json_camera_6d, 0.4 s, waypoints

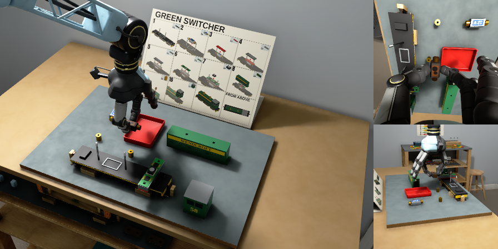R -159 -9 1104, -5 75 66, 34 -61 72, 19, tips 0 -23 176, 30 101 174, 0 19 178, -30 100 175. Camera 857, 5 -75 -66
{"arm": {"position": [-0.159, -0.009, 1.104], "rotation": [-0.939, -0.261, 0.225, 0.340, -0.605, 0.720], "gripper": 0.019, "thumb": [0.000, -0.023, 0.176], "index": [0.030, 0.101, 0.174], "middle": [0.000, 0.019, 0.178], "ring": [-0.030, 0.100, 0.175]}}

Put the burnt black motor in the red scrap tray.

{"arm": {"position": [-0.131, -0.020, 1.181], "rotation": [-0.949, -0.242, 0.202, 0.312, -0.623, 0.717], "gripper": 0.005, "thumb": [0.000, -0.016, 0.174], "index": [0.030, 0.101, 0.174], "middle": [0.000, 0.008, 0.174], "ring": [-0.030, 0.100, 0.175]}}
